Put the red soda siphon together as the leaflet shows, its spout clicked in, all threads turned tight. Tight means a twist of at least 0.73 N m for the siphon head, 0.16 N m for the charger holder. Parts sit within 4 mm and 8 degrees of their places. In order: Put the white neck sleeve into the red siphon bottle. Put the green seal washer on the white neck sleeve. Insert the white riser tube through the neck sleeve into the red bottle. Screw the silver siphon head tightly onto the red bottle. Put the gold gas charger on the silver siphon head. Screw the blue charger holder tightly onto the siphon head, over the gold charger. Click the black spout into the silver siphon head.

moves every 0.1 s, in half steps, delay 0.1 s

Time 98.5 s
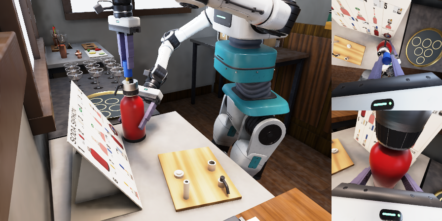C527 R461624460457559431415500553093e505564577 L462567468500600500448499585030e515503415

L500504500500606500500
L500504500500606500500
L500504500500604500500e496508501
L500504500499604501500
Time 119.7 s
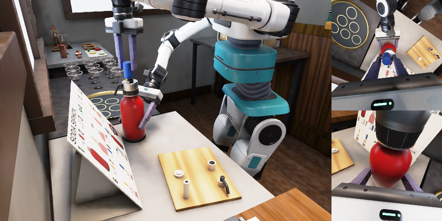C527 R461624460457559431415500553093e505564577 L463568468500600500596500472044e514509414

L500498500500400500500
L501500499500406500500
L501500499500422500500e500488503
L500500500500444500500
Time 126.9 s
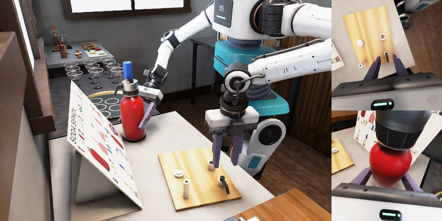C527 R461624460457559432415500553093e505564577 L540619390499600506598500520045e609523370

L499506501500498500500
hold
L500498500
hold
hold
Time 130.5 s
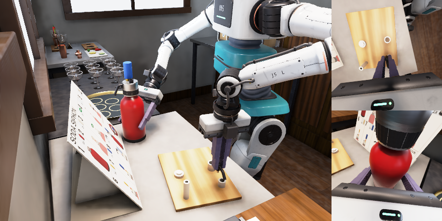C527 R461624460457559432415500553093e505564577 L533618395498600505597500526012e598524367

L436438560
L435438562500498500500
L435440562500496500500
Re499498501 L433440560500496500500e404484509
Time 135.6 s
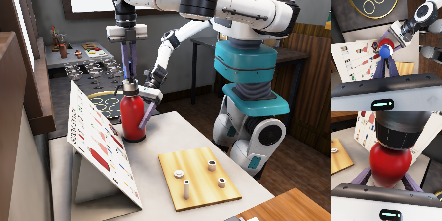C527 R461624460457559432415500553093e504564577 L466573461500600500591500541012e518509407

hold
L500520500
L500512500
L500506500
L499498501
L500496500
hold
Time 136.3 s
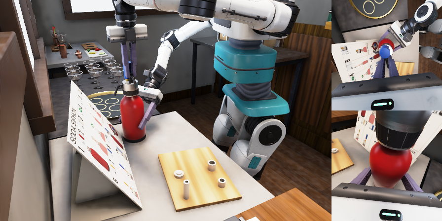C527 R461624460457559432415500553093e504564577 L466573461500600500591500541012e517509407

hold
R501498501500500500535 L500496500500500500524
hold
hold
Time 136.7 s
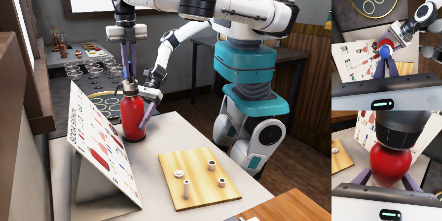C527 R461624460457559432415500553094e504564577 L466573461500600500591500541014e518509407

hold
hold
hold
R504496507 L500492500
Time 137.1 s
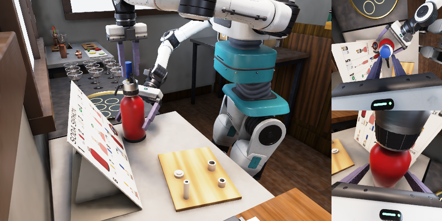C527 R461624460457559431415500553128e504564578 L466573461500600500591500541036e518509407

R511486517 L501474501
R518474530 L501454501
R527464540 L500440500
R531458548 L504430499
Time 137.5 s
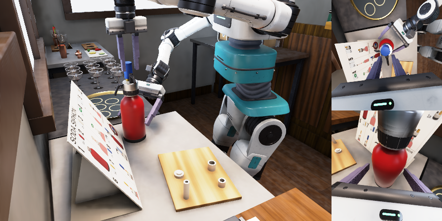C527 R465619467457559431415500553128e505562585 L466563461500600500591500541036e518505408

R531458550 L511422497e510460505
R531458550 L526424495e517460495
R531458548 L544436494e522468482
R526466539 L548456493e522480477
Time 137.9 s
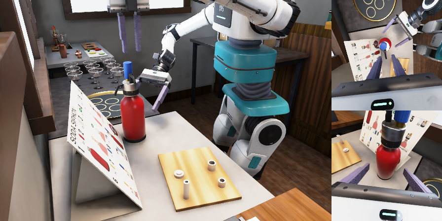C527 R472609478457559431415500553128e508556598 L472547460500600500591500541036e521497406

R518478525 L537476493e516488482
R510488513 L520490495
R503496506 L507498499
hold
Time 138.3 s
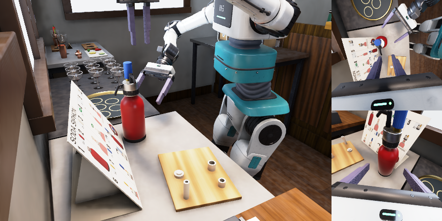C527 R474605482457559432415500553128e509554602 L477544459500600500591500541036e524495404

hold
L500500500
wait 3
R500502500
hold
hold
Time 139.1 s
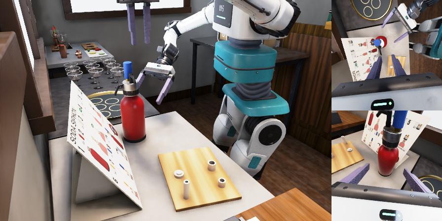C527 R474606482457559431415500553128e509554602 L477544459500600500591500541036e524495404

hold
hold
hold
hold
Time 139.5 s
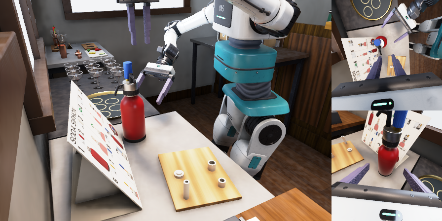C527 R474606482457559431415500553128e509554602 L477544459500600500591500541036e524495404

hold
hold
hold
hold
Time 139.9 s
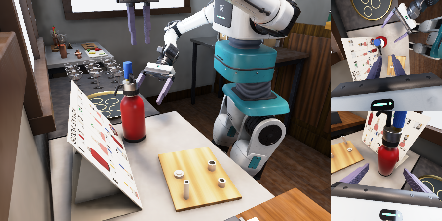C527 R474606482457559431415500553128e509554602 L477544459500600500591500541036e524495404

done
